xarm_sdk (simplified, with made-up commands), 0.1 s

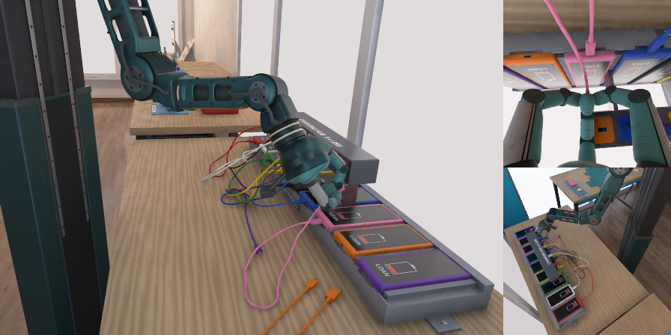R 601 -15 104, 60 43 -68, -16 89 42, 12, tips 0 -13 135, 14 8 136, 12 -7 125. Base. Camera 631 -717 412, -27 89 -36, 95 30 4
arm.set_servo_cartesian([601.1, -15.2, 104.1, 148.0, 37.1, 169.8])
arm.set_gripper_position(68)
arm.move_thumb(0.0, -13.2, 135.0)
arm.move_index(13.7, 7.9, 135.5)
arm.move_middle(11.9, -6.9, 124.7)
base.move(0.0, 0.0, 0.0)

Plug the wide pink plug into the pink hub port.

arm.set_servo_cartesian([602.1, -15.3, 112.0, 148.0, 37.1, 169.8])
arm.set_gripper_position(0)
arm.move_thumb(1.0, 9.6, 111.1)
arm.move_index(-12.4, -14.1, 97.5)
arm.move_middle(4.6, -1.7, 136.2)
